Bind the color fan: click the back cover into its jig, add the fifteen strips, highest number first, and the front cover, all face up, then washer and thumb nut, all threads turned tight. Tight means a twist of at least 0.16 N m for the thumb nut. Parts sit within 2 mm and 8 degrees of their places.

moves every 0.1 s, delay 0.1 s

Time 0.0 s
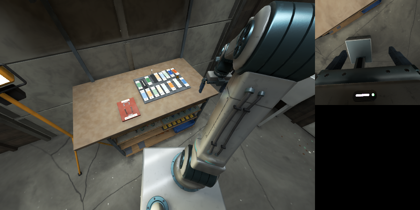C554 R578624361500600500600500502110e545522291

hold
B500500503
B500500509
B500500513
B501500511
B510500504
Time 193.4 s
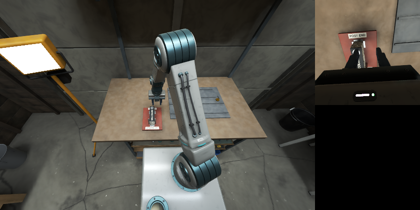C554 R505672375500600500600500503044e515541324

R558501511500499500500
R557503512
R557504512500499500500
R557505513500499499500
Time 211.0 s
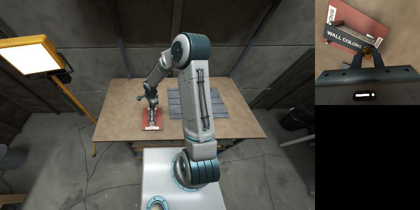C554 R490677371500600500456500590026e524547332

R498499500500563500500
R498499500500563501500e476496488
R498499500500562501500
R498499500500562500500
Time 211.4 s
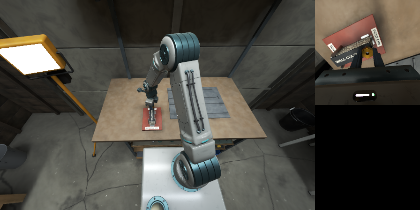C554 R490677370500600500550500587026e513545327

R498499501500563500500
R498499501500563501500
R499499501500563501500
R499499501500563500500
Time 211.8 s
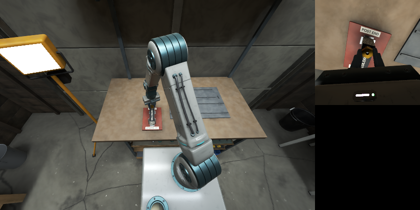C554 R490677370500600500598500517026e504545323

R499499501500563500500
R499499501500563501500
R499499501500563501500
R500499501500563500500
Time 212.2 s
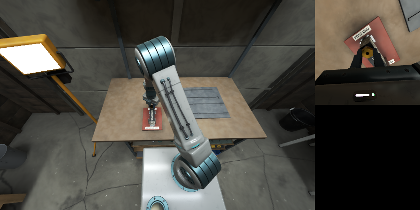C554 R490677370500600500583500444026e498546320

R500499501500563500500
R500499500500563500500
R500499500499563500500
R501499500499563501500
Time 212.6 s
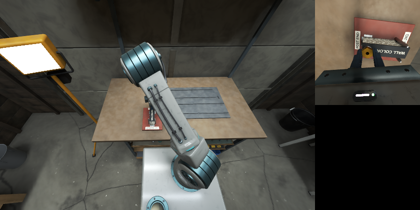C554 R490677371501600500510500401026e489548316

R501499500499563500500
R501499500499558500500
R501499499499551500500e479511490
R501499499499537500500
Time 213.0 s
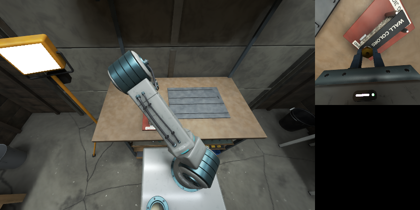C554 R490677371500600500427500431026e479553312

R501499499499519500500
hold
hold
R500499499500499500513
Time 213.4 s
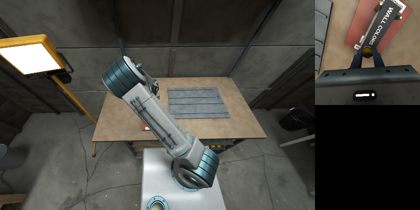C554 R490677371500600500417500445026e477555311

hold
hold
hold
R501500500499497500500
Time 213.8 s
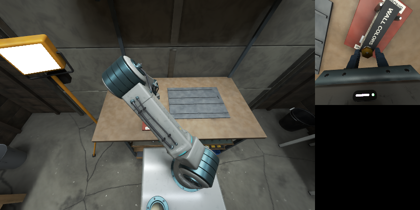C554 R490677371500600501417500444039e477554311

R501500500500483500500
R500501500500467500500
R500501500500451500500
R500500500500442500500
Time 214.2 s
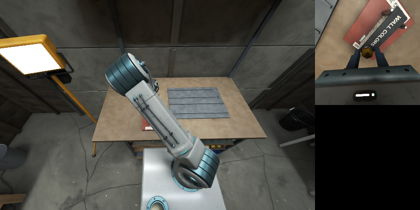C554 R490677371500600500446500416039e481552313

R500499500501438500500
R500499500501438500500
R500499500500437500500
R500500500500437500500
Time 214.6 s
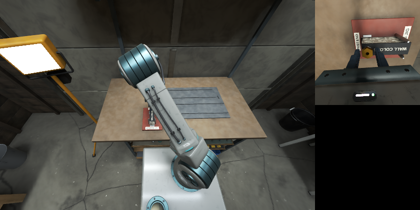C554 R490677371500600500529500404039e490548317

R500500500500437500500
R500500500500438500500
R500499500500437500500
R500500500500437500500
